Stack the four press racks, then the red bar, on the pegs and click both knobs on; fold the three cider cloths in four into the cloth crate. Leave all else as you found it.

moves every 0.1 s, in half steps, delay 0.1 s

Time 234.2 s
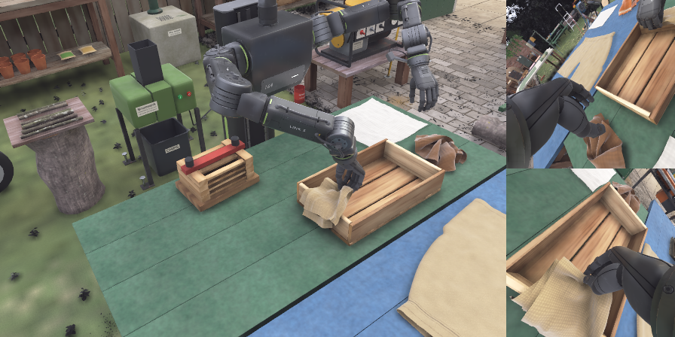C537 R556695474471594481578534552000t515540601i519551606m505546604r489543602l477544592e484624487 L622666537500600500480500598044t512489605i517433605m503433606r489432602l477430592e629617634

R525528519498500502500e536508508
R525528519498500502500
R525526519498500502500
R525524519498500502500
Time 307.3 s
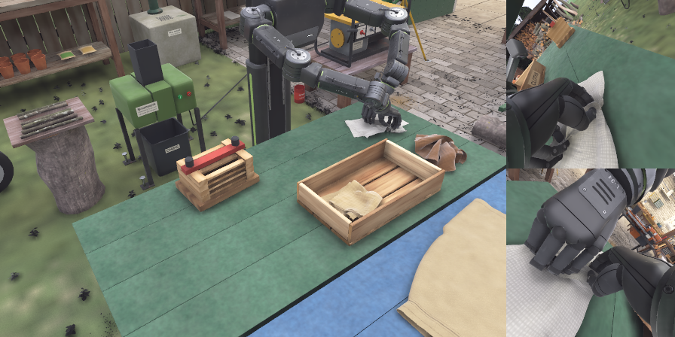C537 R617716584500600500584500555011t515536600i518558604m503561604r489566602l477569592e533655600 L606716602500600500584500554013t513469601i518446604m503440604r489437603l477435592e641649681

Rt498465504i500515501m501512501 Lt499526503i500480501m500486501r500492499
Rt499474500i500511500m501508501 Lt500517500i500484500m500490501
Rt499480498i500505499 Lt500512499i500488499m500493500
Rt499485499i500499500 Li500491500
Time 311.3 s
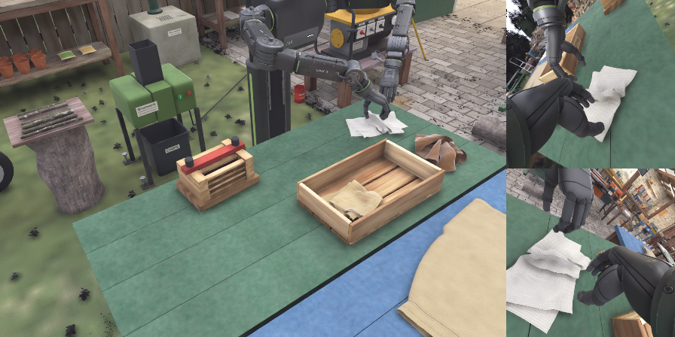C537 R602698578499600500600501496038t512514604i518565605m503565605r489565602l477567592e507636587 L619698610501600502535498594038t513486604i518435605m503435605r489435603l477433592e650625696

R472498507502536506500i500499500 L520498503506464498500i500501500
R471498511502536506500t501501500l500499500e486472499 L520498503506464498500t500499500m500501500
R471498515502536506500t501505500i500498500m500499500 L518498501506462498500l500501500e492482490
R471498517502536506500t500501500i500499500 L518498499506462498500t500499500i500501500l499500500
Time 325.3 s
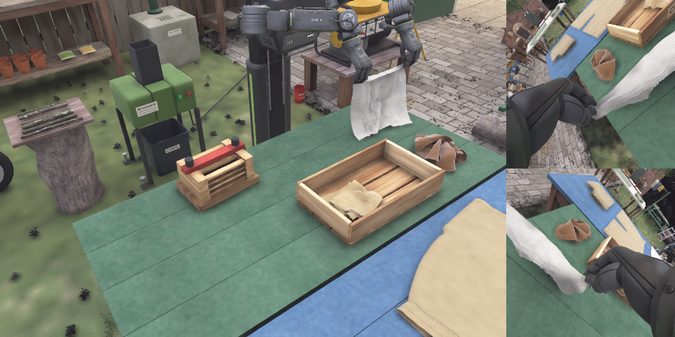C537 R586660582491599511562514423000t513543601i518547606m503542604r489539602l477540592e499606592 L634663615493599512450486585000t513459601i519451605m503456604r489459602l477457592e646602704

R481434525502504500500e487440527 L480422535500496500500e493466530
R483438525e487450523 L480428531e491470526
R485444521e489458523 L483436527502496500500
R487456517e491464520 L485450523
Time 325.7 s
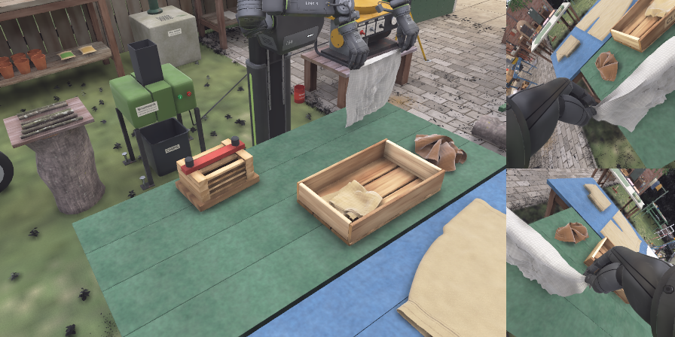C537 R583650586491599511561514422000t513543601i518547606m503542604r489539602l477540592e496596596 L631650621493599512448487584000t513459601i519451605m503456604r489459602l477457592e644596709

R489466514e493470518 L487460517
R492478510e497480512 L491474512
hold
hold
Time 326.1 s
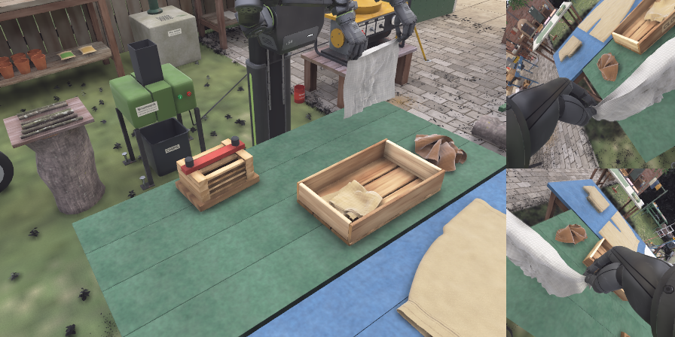C537 R582644588491599512561514422000t513543601i518547606m503542604r489539602l477540592e495592599 L629644624493599512447486584000t513459601i519451605m503456604r489459602l477457592e644594711

hold
hold
hold
hold
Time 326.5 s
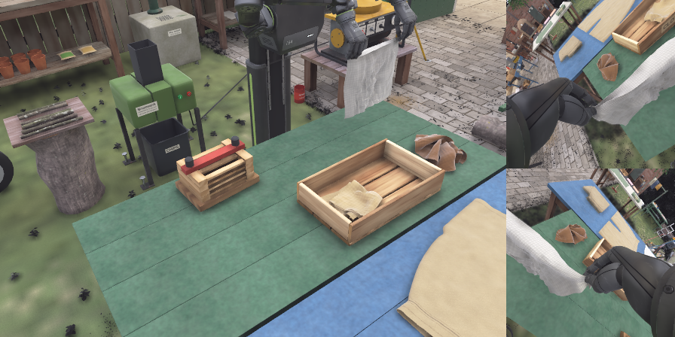C537 R582644588491599512561515422000t513543601i518547606m503542604r489539602l477540592e495592599 L630644624493599512447486584000t513459601i519451605m503456604r489459602l477457592e644594711

L498500502
hold
L498500500
hold
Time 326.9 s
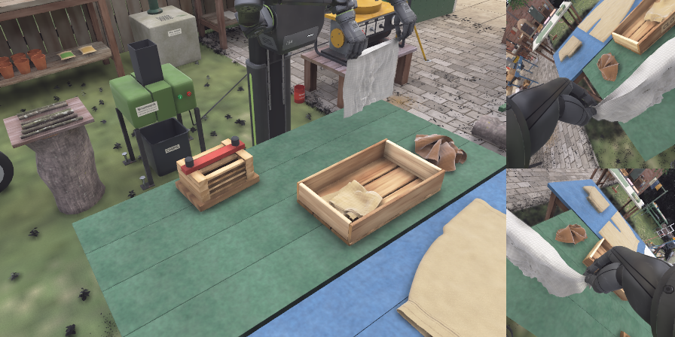C537 R582644588491599512561515422000t513543601i518547606m503542604r489539602l477540592e495592599 L629644624493599512447486584000t513459601i519451605m503456604r489459602l477457592e644594711

hold
hold
hold
hold
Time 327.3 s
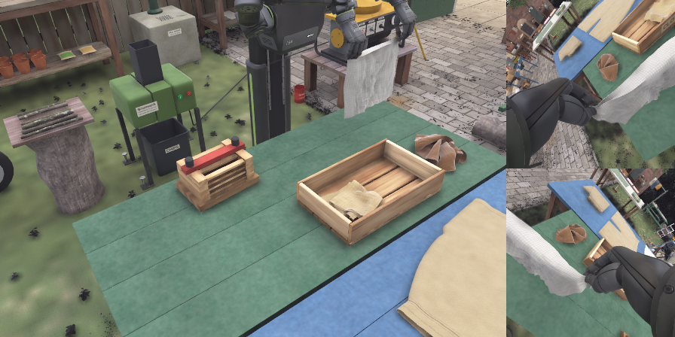C537 R582644588491599512561515422000t513543601i518547606m503542604r489539602l477540592e495592599 L629644623493599512447486584000t513459601i519451605m503456604r489459602l477457592e644594711

hold
hold
hold
hold
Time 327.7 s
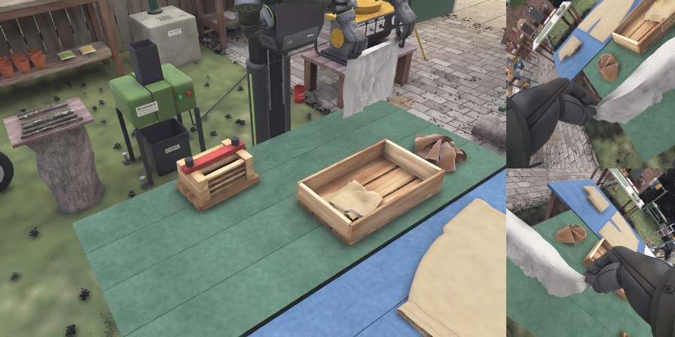C537 R582644588491599512561515422000t513543601i518547606m503542604r489539602l477540592e495592599 L629644623493599512447486584000t513459601i519451605m503456604r489459602l477457592e644594711

hold
hold
hold
hold
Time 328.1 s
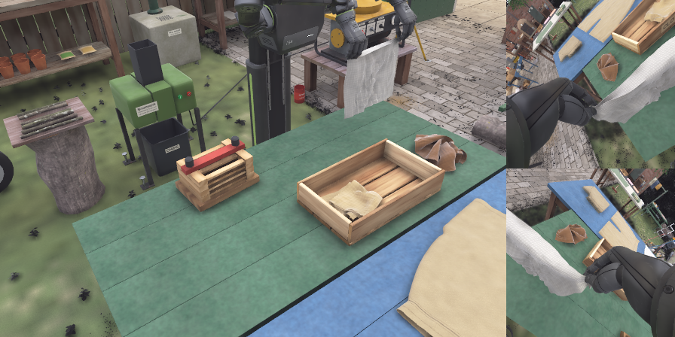C537 R582644588491599512561515422000t513543601i518547606m503542604r489539602l477540592e495592599 L629644623493599512447486584000t513459601i519451605m503456604r489459602l477457592e644594711

B500504500
B500516500
B500532500
B500543500
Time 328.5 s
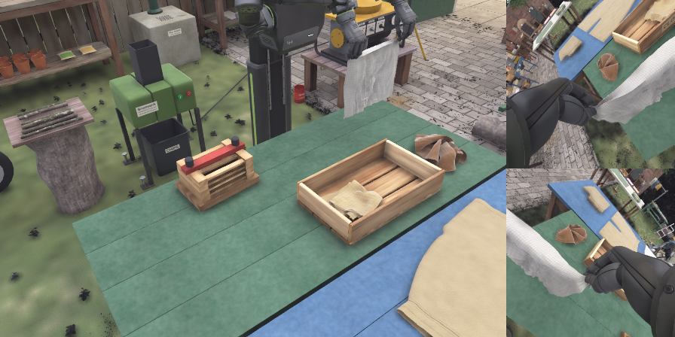C537 R583644590492599512561515422000t513543601i518547606m503542604r489539602l477540592e500592603 L631643625494599513447486584000t513459601i519451605m503456604r489459602l477457592e649594715

L513500513498498502500 B500545500
B500538500
B500524500
hold
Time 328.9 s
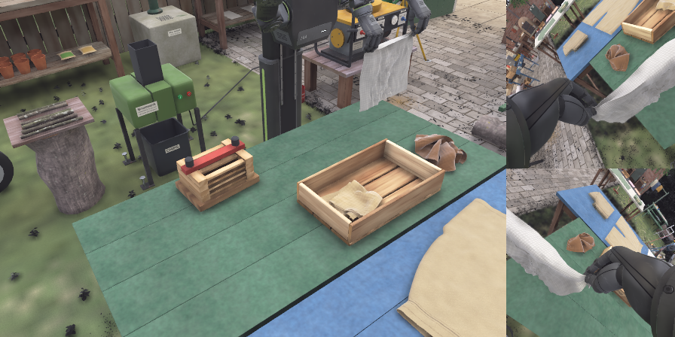C537 R601644603490599511561515422000t513543601i518547606m503542604r489539602l477540592e513592612 L649644638492599512447486584000t513459601i519451605m503456604r489459602l477457592e662594724

hold
hold
hold
hold
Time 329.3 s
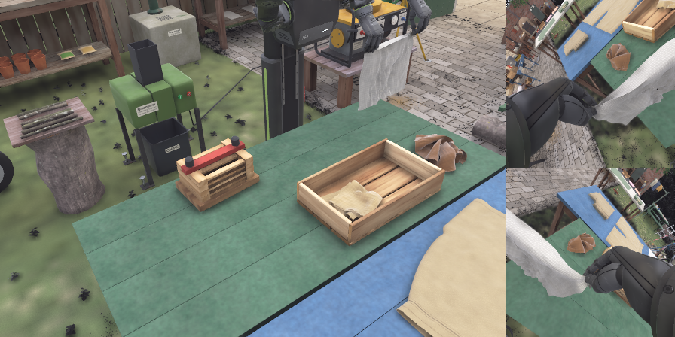C537 R598644601492599512561515422000t513543601i518547606m503542604r489539602l477540592e513592612 L646643636493599512447486584000t513459601i519451605m503456604r489459602l477457592e662594724

hold
hold
hold
hold
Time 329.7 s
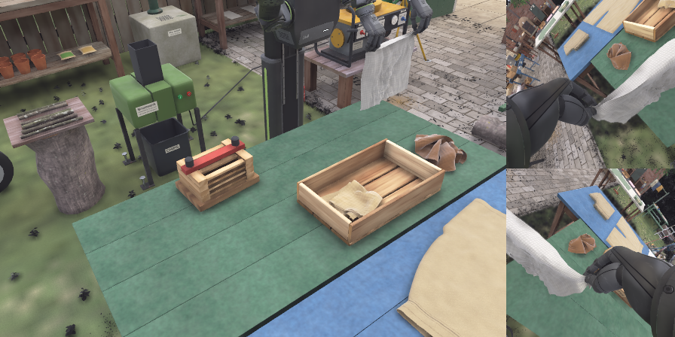C537 R600644602491599512561515422000t513543601i518547606m503542604r489539602l477540592e513592612 L648644637493599512447486583000t513459601i519451605m503456604r489459602l477457592e662594724

hold
hold
hold
hold
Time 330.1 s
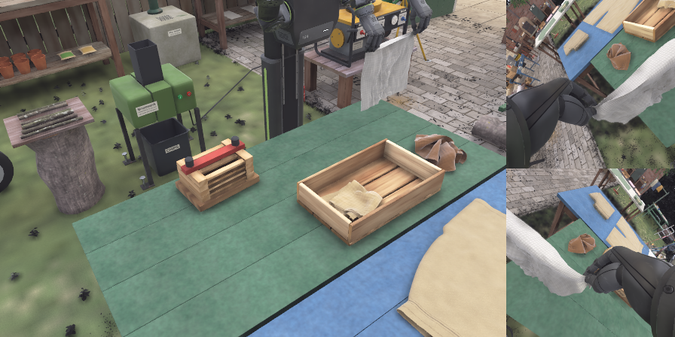C537 R600644602491599512561515422000t513543601i518547606m503542604r489539602l477540592e513592612 L648644637493599512447486583000t513459601i519451605m503456604r489459602l477457592e662594724

hold
hold
hold
hold
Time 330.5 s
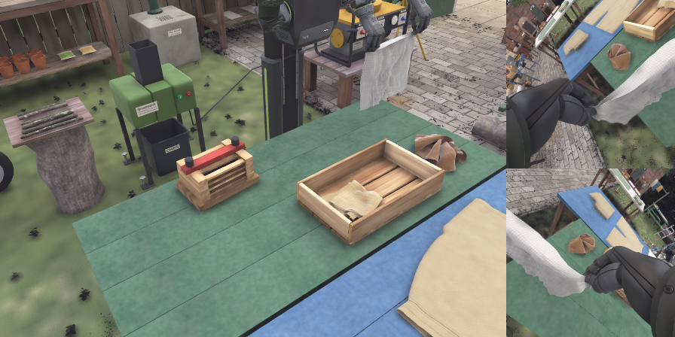C537 R600644602491599512561515422000t513543601i518547606m503542604r489539602l477540592e513592612 L648644637493599512447486583000t513459601i519451605m503456604r489459602l477457592e662594724

hold
hold
R501498478498500498500 L503498478498500498500
R506500454496502498500 L510500452496500498500
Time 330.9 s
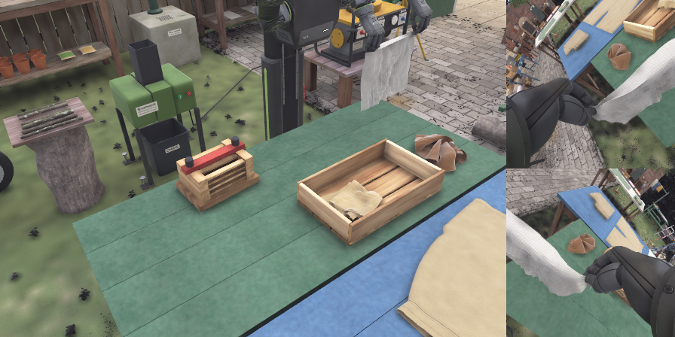C537 R600644601491599512561515422000t513543601i518547606m503542604r489539602l477540592e513592612 L648644637493599512447486583000t513459601i519451605m503456604r489459602l477457592e662594723

R512502424492502496500 L516502423494500496500
R514504407490502494500 L521504405490500496500
R517506403490502492500e517522487 L523506403488500493500e478512425
R516508409488504491500 L524508409488500493500e477514431
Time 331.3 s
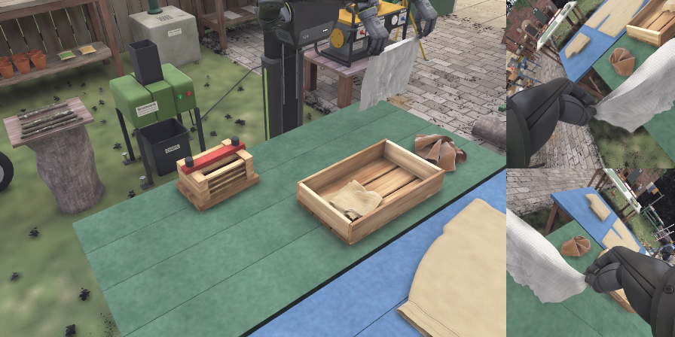C537 R602644588494599508560510421000t513543601i518547606m503542604r489539602l477540592e515596610 L651644623495599509447490584000t513459601i519451605m503456604r489459602l477457592e659596712

R518510421488504491500 L526510421488500491500
R519512433488502491500 L527512431488500491500
R521522441486502491500 L529518441486500491500
R520530453486502489500 L528528451486500491500
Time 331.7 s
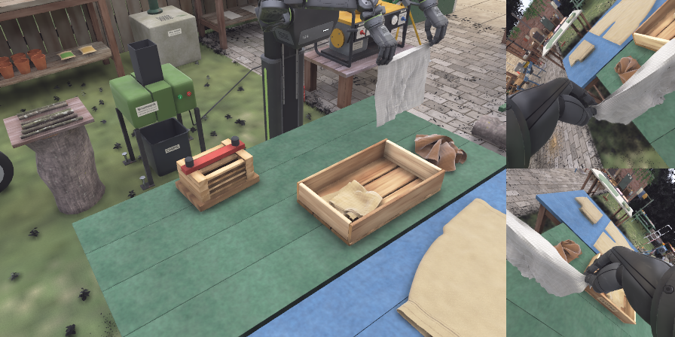C537 R606647574499600502559503419000t513543601i518547606m503542604r489539602l477540592e518599608 L656646609499600503447497585000t513459601i519451605m503456604r489459602l477457592e656599702

R509538476486502491500 L519536473486500493500
R494542506490500492500 L504542498488500493500
R474542537492500494500e468504496 L482544531490500494500e515502525
R461542558492500496500e458498500 L465542556492500494500e518492539
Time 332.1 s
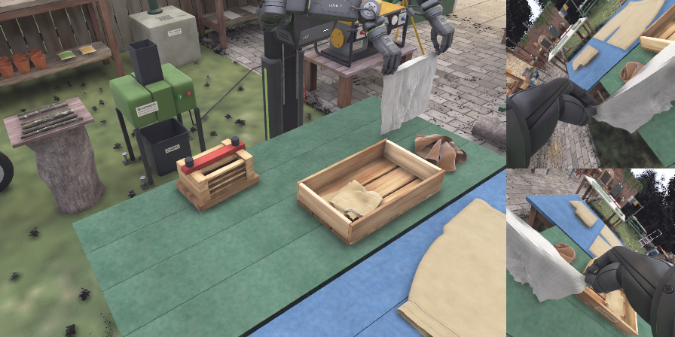C537 R608653570503600496559495419000t513543601i518547606m503542604r489539602l477540592e517602607 L658653604503600496447505585000t513459601i519451605m503456604r489459602l477457592e657602702

R455540566e456498500 L457540568494500496500e518490543
R455540566498500498500e460504498 L457540568e518496539
R457542562e464506498 L459544564e516500533
R459544562 L461544562e515504529
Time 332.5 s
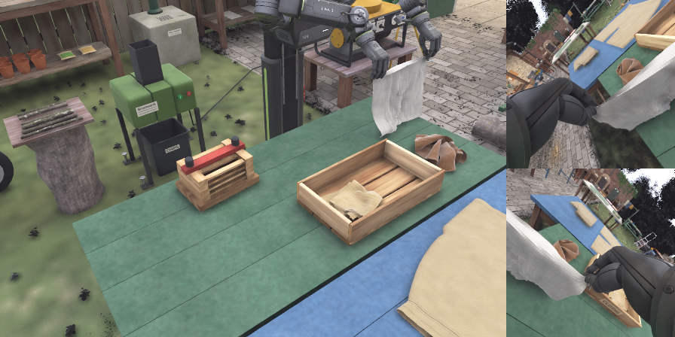C537 R600661581505600493558491419000t513543601i518547606m503542604r489539602l477540592e509602607 L651660614505600493447509584000t513459601i519451605m503456604r489459602l477457592e660601709

R459542562 L461542564e515506527
R459540562 L459540564e513506523
R459540560 L459540564e513508521
R459540558e478526491 L461542560e511510517
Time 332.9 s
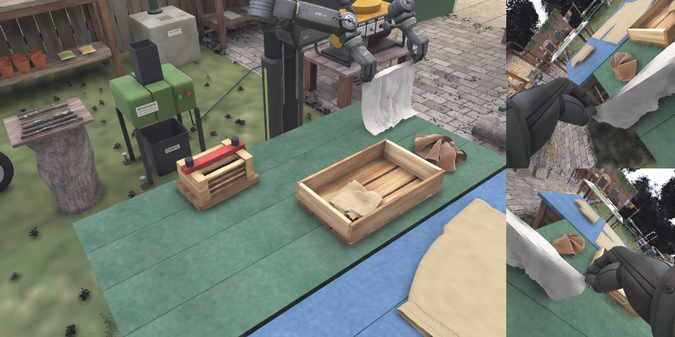C537 R594668591506600493558491419000t513543601i518547606m503542604r489539602l477540592e504603606 L645668624505600493447509584000t513459601i519451605m503456604r489459602l477457592e662601713

R461540556502500502500e479536489 L463542558502500502500e511512513
R463538554504500504500e482534489 L465540554504500504500e510512510
R465538552506500504500e486526491 L465538554506500504500
R466536550506500504500e490518496 L467538553506500504500
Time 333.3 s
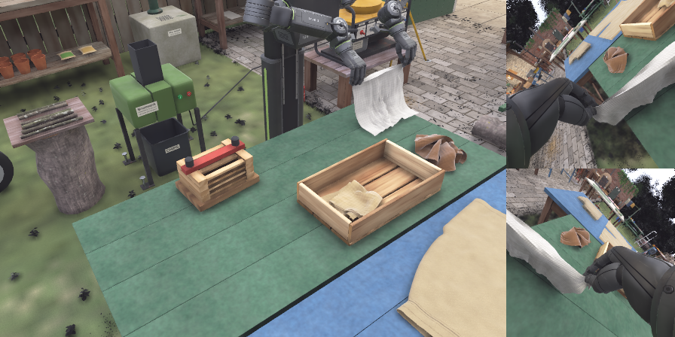C537 R588675600504600494559493419000t513543601i518547606m503542604r489539602l477540592e501609605 L638675634504600494447507585000t513459601i519451605m503456604r489459602l477457592e664603715

R466536550506500504500 L467538553508500504500
R468536549506500504500 L470536551
R472532545506500504500 L472532545506500502500
R474528537506500504500 L476528539506500502500
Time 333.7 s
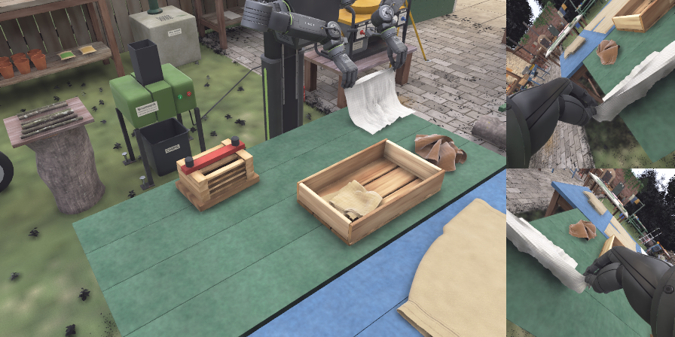C537 R582681608502600497559497419000t513543601i518547606m503542604r489539602l477540592e500612604 L633681642502600497447503585000t513459601i519451605m503456604r489459602l477457592e665606715

R481520529 L480522531
R485514521504500502500 L487516523504500502500
R491508514
L498502508
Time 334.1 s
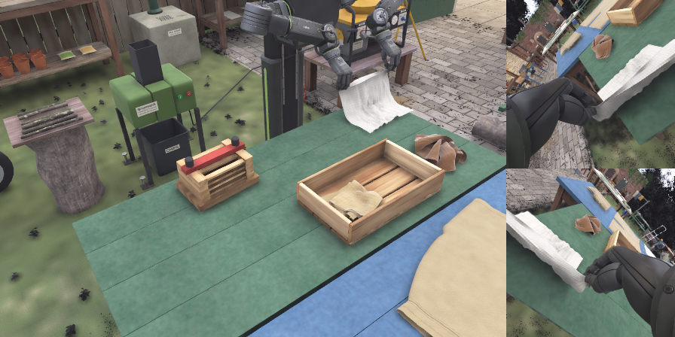C537 R579685612500600500559500419000t513543601i518547606m503542604r489539602l477540592e500613604 L630685647501600500447501585000t513459601i519451605m503456604r489459602l477457592e666608715

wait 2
R498498504
hold
R500500498502500502500 L502500498502498502500
R509502488504500504500 L509502488506498504500
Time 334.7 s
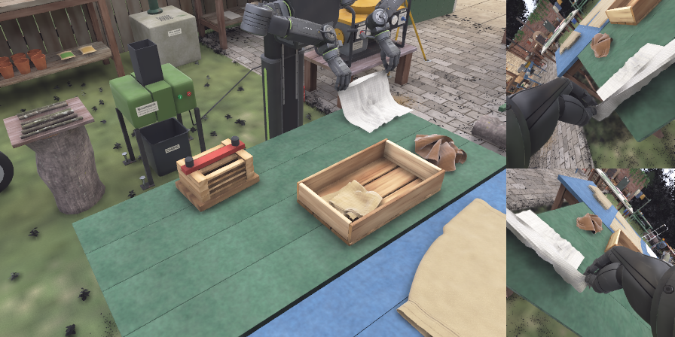C537 R579686613500600501559501419000t513543601i518547606m503542604r489539602l477540592e500613604 L630685647500600500447500585000t513459601i519451605m503456604r489459602l477457592e666608715

R517504475510500506500e514492499 L515506477510498506500e495496488
R526508463514498511500e522490499 L524510465516498509500e493496480
R530510457518498511500i496467479e526492497 L528512459518498511500e491500476
R532512455517498513500 L528514457519498513500e491506472
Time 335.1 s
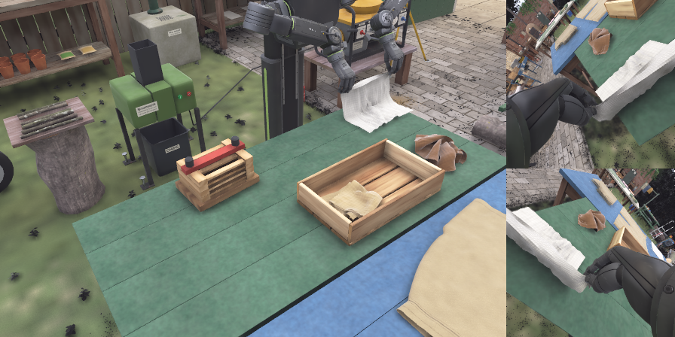C537 R583687607494600508559510420000t513543601i519547606m503542604r489539602l477540592e503612603 L633687642495600509446490584000t513459601i519451605m503456604r489459602l477457592e665607712

R530514457518498511500 L528516459517498513500l500501500e491510472
R530516459514498511500 L528520461514498511500
R528520463512498509500 L526522465512498509500m501515491
R526524463512498509500 L524526467512498509500
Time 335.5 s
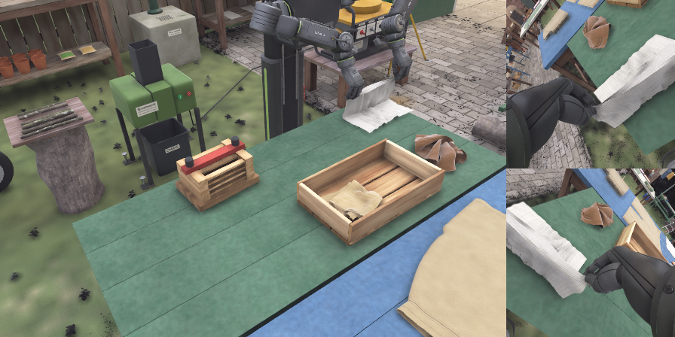C537 R588690600487598517559521422000t514543601i519547606m503542604r489539602l477540592e509613603 L638691635488598518446478582000t513459601i519451605m503456604r489459602l477458592e663610707

R526528465512498507500 L524528469512498509500
R524530467510498506500 L522530469512498507500
R523530471510498506500 L521530473510498506500
R521530473508498506500 L519530475508498506500
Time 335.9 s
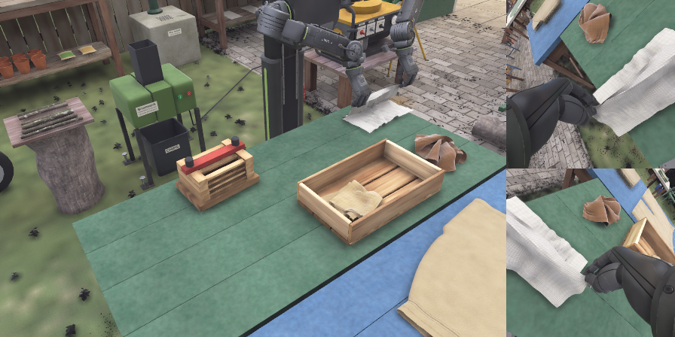C537 R592695594482596523559529425000t514543601i519547606m503542604r489539602l477540592e515617602 L642696629484595525447470579000t513459601i519451605m504456605r489459602l477458592e662615701

R519532475508498506500 L517532479508498506500
R517532477508500506500 L515534481508498506500
R515534479508500506500e542522500 L515534481508498504500
R515534481508500506500e542526500 L515532483508500504500
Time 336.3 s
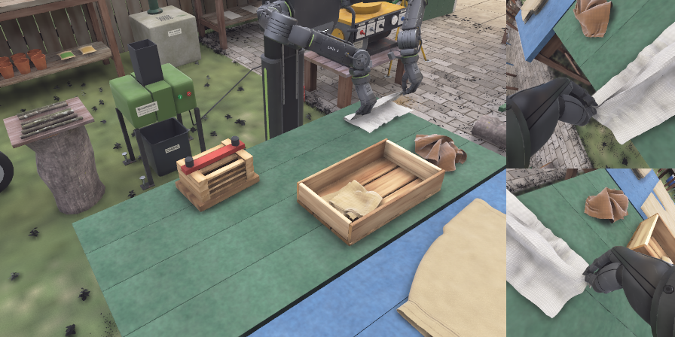C537 R596701590478593528558536427000t514544601i519547606m503542604r489539602l477540592e522621601 L644702625479593530447464577000t513459601i519451605m504456605r489459602l477458592e661620697

R513532483508498506500 L511532486508500504500
R511530484506498504500 L511530488506500504500
R509530488506500504500 L508528490504500504500
R506528490504500504500 L508526492504500502500
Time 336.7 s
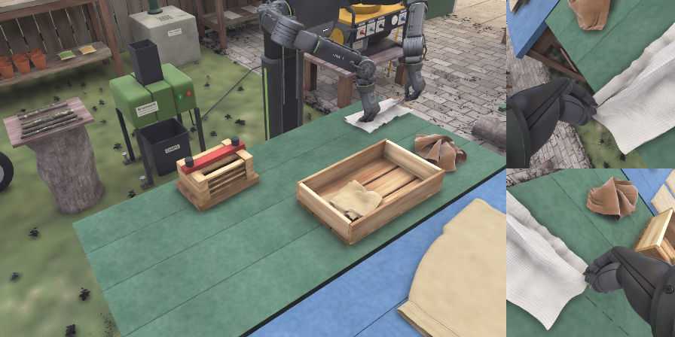C537 R598707587475591532557541429000t514544601i519547606m503542604r489539602l477540592e527626601 L646707623477591534448459575000t513458601i519451605m504456605r489459602l477458592e660625694

R506524492 L506522494504498502500
R504520494502500502500 L504520494
R502516496 L502514496502500502500
R500512498502500502500 L502512498
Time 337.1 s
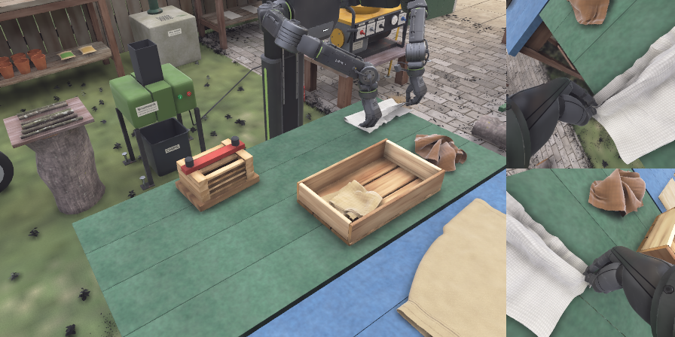C537 R599711585473590534556543429000t514544601i519547606m503542604r489539602l477540592e529629602 L647711621476590536449457574000t513458601i519451605m504456605r489459602l477458592e658629692

R500506500
hold
hold
hold
R502500496 L502500496
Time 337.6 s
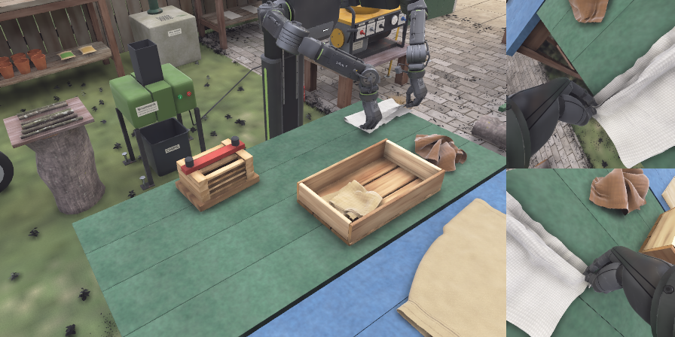C537 R599712585473590535556544430000t514544600i519547606m503542604r489539602l477540592e530630602 L648712621475590536449456574000t513458601i519451605m504456605r489459602l477458592e658630691

R506502490 L506500490
R509502486 L509502486
R509502486 L509502486
R506500492
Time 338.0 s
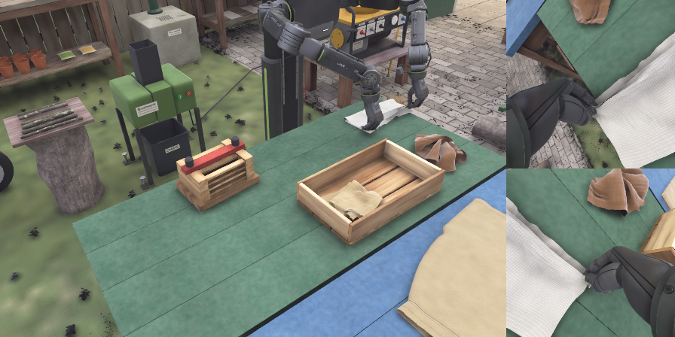C537 R600712583473590535556544430000t514544600i519547606m503542604r489539602l477540592e532631602 L649712619475590536449456574000t513458601i519451605m504456605r489459602l477458592e657631690

hold
Rr500499500 L500498500
L500498502
Le494496494
hold
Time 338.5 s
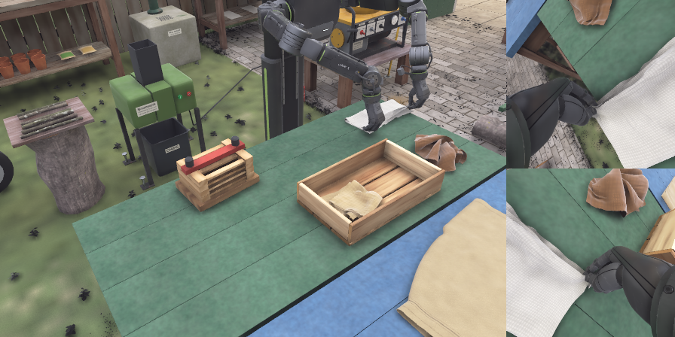C537 R601713582473590535556544430000t514544600i519547606m503542604r489538603l477540592e532632602 L649712618475590536449456574000t513458601i519451605m504456605r489459602l477458592e657631689

hold
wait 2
Rt507534469i496469482m502489493r500501500l500501500 Lt508464469i497529483m500513492r500499501l500499500
R500500500t503519488i497481491m501496498r500505500l499505500 L500498500t504479487i498519492m500506496r500496501l499495500
Rt500495501i498496497m500504500r500507499l499509500 Lt500502501i498505498m499498500r500493500l500493500
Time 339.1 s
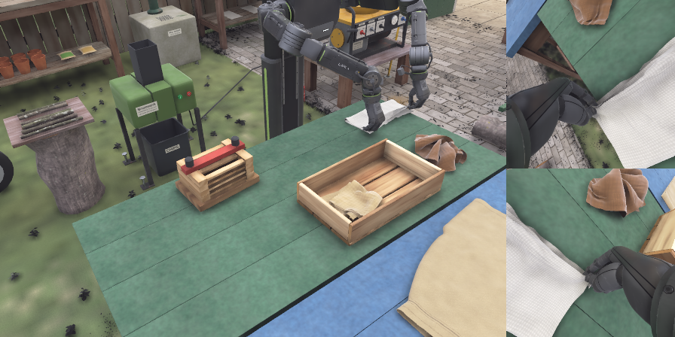C537 R601713582473590534556544430000t514544600i519547606m503541604r490539602l477541592e532632602 L649712618475590536449456574000t513458601i518451606m504455605r489458602l477457592e656631689

Rt499485504i499502499m500508501r500507499l501507500 Lt500512504i499500500m499496501r500492500l500492500
Rt499483504m500508501r500508500l500506500 L500500502t501514504i502501499m500496500
Rt499482505i498499499m501507502l500504500 Lt500513503
Rt499492502i499500500m501502501 Lt500505501
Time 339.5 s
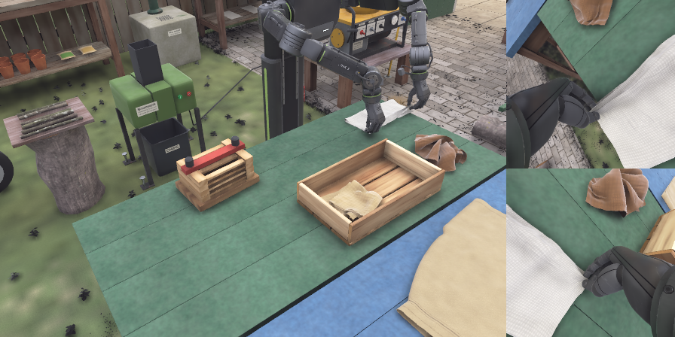C537 R601713582473590534556544430008t513529604i518549605m503550605r490548602l477550592e533632602 L650712618475590536449456574008t513471605i518451605m503451605r489451602l477449592e656631689

Rt500499500 Lt499500500
Rt500499499i500503500m500502499r500504500l500504500 Lt500501499i500496500m500497500r500496500l500496500
Rm500502500
Rt500499500
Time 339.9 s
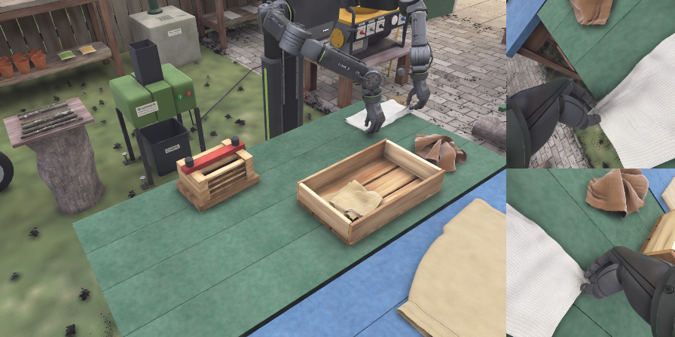C537 R601713582473590534556544430013t512526604i517551605m503552605r490552602l476554592e533632602 L650712618475590536449456574012t513473604i518448605m503448605r489448602l477447592e656631689

Lt500501500
Rt500497500i500504500m500504500r500504500l500504500 Lt500504500i500496500m500496500r500497500l500496500
R500496500 L500496502
R500494500t500495500i500505500m500505500r500505500l500505500 L500494500t500506500i500495500m500494500r500494500l500494500
R500494500t500495500i500505500m500505500r500504500l500505500 Lt500505500i500496500m500495500l500495500
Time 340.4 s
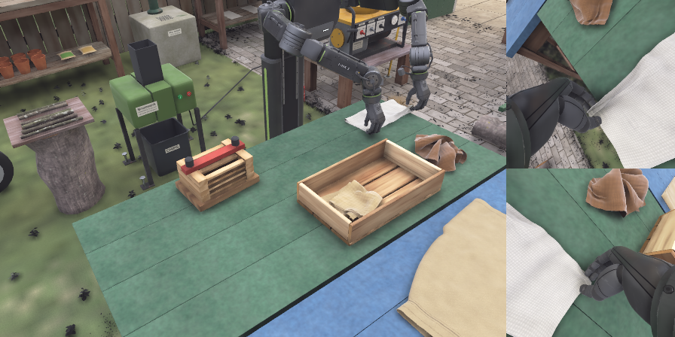C537 R601713582473590534556544430019t512524604i517555605m503555605r489556602l476558592e533632602 L650712618475590536449456574020t512477604i518444605m503444605r489444602l477442592e656631689

R500492500t500495500i500505500m500504500r500504500 L500494500t500505500i500495500m500495500r500495500l500495500
R500492500t500495500i500505500m500505500r500505500l500505500 L500494500t500504500i500496500m500496500r500496500l500496500
L500494500
R500496502r500502500
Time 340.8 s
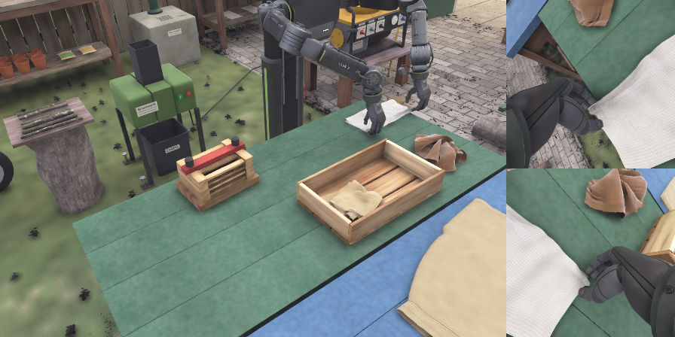C537 R601712582473590534556544430030t512518604i517561605m503561605r489562602l476563592e533632602 L650712618475590536449456574031t512482604i518439605m503439605r489438602l476437592e656631689

L500496502
hold
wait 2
R500492500498498498500 L502486500498504498500t500502500i500499500m500499500r500499500l500499500
R500484498 L504474498494506496500t500503500i500497500m500497500r500497500l500497500
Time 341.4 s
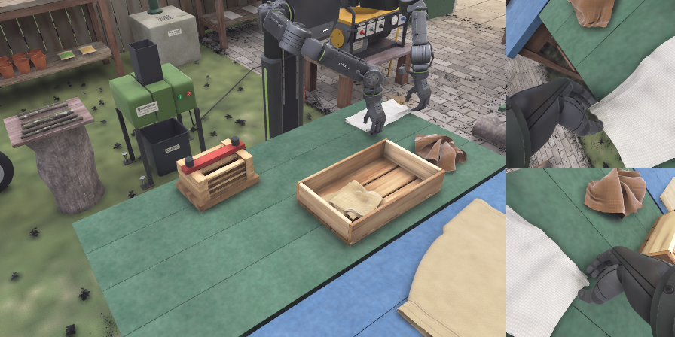C537 R601711582473590534556544430033t512517604i517562605m503562605r489563602l476565592e533632602 L650711617475590536449456574032t512483604i518438605m503438605r489437602l476436592e656630689

R500472496496496496500 L508458496490512494500
R500466494496496496500e498482500 L510450496486514493500t500503500i500497500
R500464494494496496500 L510454500484520493500m500499500
R502466496494496496500 L510466506482522493500m500499500r500499500l500499500
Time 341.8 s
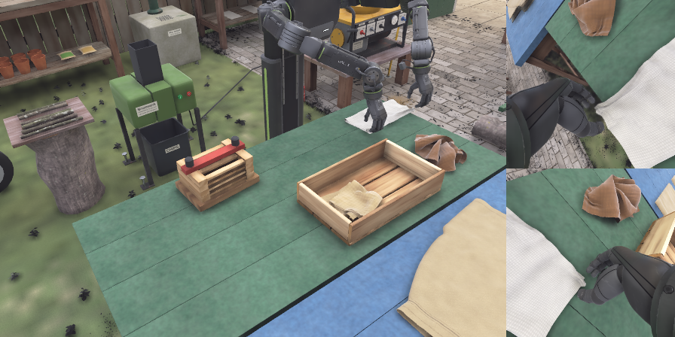C537 R602707580474591532558541430033t512517604i517562605m503562605r489563602l476565592e531628602 L652704616481593532453463580039t512486604i518435605m503435605r489435602l476433592e658626692

R502472500494494496500 L508478510480526495500
R500478502496492496500 L507486512480530497500
R500484504496488496500 L505488516480532499500
R500486506496484496500 L505490518480532499500i500499500l501499499e524498541
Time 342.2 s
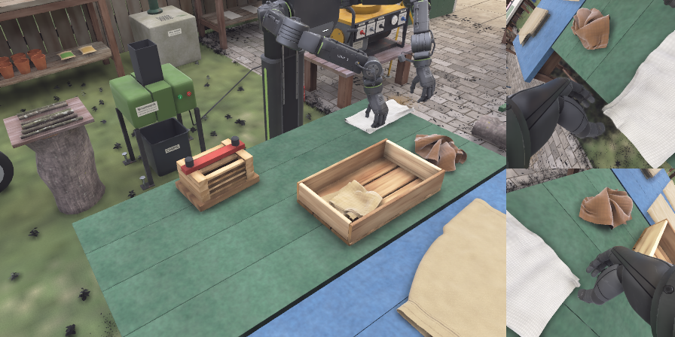C537 R602703580475593528562538431033t512517604i517562605m503562605r489563602l476565592e529626602 L653701617488596524466474590040t512487604i518434605m503434605r489434602l476432592e663624699

R500488508496482496500 L505490520478530499500
R499488512496480496500 L505492520478530497500t501501500m500499500r500499500
R501490514496480496500 L505494522478532497500
R501490516496480494500 L503494522478532499500
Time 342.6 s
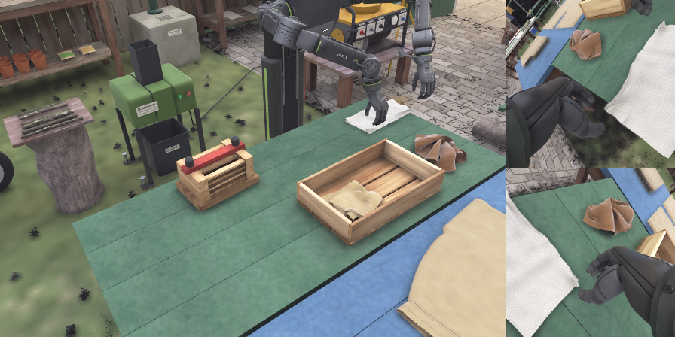C537 R602701581475594523570534438033t512517604i517562605m503562605r489563602l476565592e527625602 L655699620493599513484486598041t512487604i518434605m503434605r489434602l477432591e667624707

R501492518498480494500 L503494522480532499500t500501500
R501492520498480496500 L503494522480530499500i500499500l500499500
R503494522498478496500 L503494522478530497500
R503494524496478496500 L503496522478530497500m500499500r501499500
